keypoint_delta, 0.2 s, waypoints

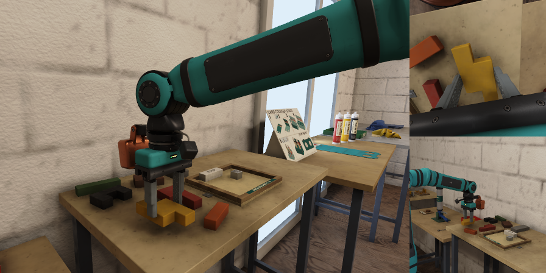R -76 224 453, 0 100 0, -63 0 -78, 59. Camera 1132, 0 17 98, 100 -3 0

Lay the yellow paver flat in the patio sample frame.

R514475530494500491506500507
